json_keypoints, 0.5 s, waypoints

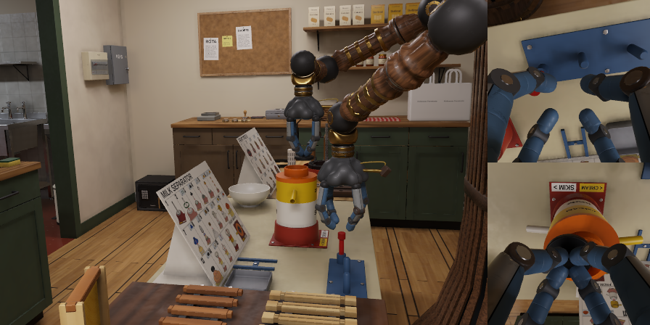R 526 81 1076, -1 -1 -100, 69 72 -1, 9, tips 0 -14 178, 14 0 178, 0 14 178, -14 0 178. L 396 364 932, -1 0 -100, -59 81 0, 46, tips 0 33 179, 33 0 179, 0 -33 179, -33 0 178. Base. Camera 382 1612 1337, 22 -96 -19, -98 -22 -3
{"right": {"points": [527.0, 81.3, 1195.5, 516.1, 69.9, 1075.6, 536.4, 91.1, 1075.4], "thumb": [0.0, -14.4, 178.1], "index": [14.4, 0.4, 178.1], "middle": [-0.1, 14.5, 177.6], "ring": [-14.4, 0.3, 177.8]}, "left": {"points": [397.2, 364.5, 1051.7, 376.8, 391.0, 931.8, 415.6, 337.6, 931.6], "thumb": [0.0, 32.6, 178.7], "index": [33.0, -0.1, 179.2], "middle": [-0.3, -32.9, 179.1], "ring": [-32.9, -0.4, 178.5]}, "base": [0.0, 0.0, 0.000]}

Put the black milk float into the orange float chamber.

{"right": {"points": [551.9, 102.6, 1180.3, 545.2, 95.5, 1060.3, 559.1, 109.9, 1060.4], "thumb": [0.0, -9.5, 175.9], "index": [7.4, -0.9, 174.2], "middle": [-0.3, 8.4, 174.1], "ring": [-8.0, -0.1, 174.3]}, "left": {"points": [397.0, 364.4, 1051.7, 376.7, 391.0, 931.9, 415.6, 337.5, 931.6], "thumb": [0.0, 33.3, 178.0], "index": [33.3, -0.1, 179.2], "middle": [-0.2, -33.1, 178.8], "ring": [-32.3, -0.7, 178.7]}, "base": [0.0, 0.1, 0.000]}
